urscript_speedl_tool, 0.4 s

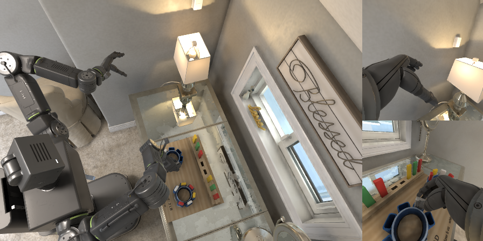R 54 1150 287, 43 87 26, 53 0 -85, 7, tips 12 29 105, 20 48 105, 5 49 106, -8 36 47, -18 35 42. L -210 846 664, 71 62 34, 19 29 -94, 81, tips 13 10 103, 18 -89 104, 3 -90 105, -11 -90 102, -24 -88 86. Base. Camera 2045, 6 91 42, 100 -6 0

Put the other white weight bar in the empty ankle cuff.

speedl(in_tool([-0.003, -0.001, 0.007, 0.00, 0.00, 0.00]), a=5) # right
rq_move(255) # right
set_thumb([-0.002, -0.018, 0.007]) # right
set_index([0.001, 0.006, 0.003]) # right
set_middle([0.001, 0.010, 0.004]) # right
set_ring([0.000, 0.000, 0.000]) # right
set_little([0.000, 0.000, 0.000]) # right
speedl(in_tool([0.000, 0.000, 0.000, 0.00, 0.00, 0.00]), a=5) # left
rq_move(0) # left
set_thumb([0.000, 0.000, 0.000]) # left
set_index([0.000, 0.000, 0.000]) # left
set_middle([0.000, 0.000, 0.000]) # left
set_ring([0.000, 0.000, 0.000]) # left
set_little([0.000, 0.000, 0.000]) # left
set_base([0.000, 0.000, 0.000])
